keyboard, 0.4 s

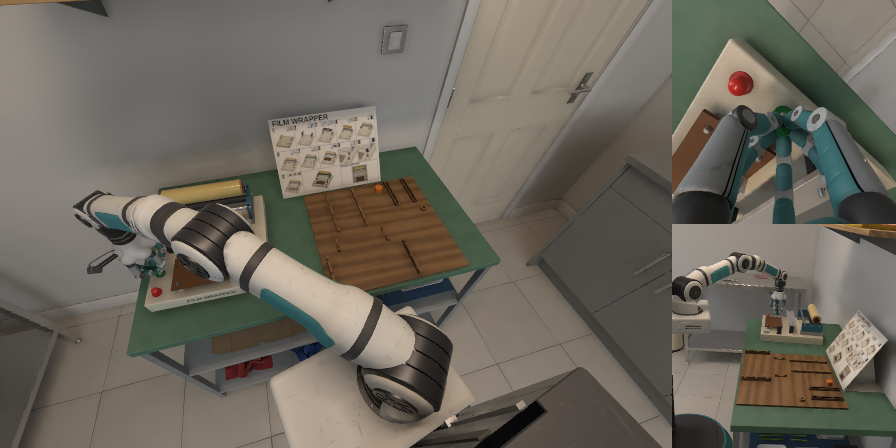R -540 728 434, 0 100 0, -2 0 100, 12, tips 0 -15 146, 13 -6 146, 8 11 147, -8 11 146, -14 -5 146. Base. Camera 818, 0 77 64, 100 0 0

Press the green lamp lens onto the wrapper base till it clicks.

> d1 f5 x12
